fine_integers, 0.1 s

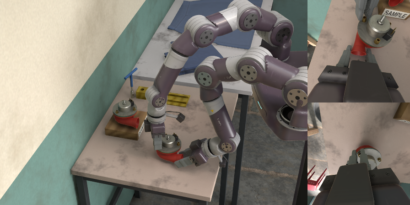R 495 -26 78, 1 0 -100, 10 -100 0, 13. L 407 3 27, 74 -29 -61, -37 -93 -1, 46. Base. Camera 506 1338 1269, 0 -81 -59, -100 2 -3
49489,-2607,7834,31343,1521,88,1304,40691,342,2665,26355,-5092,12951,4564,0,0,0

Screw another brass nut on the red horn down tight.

49280,-2088,7841,29773,9978,86,2304,40730,320,2645,26297,-5073,12981,3802,-8,-9,2
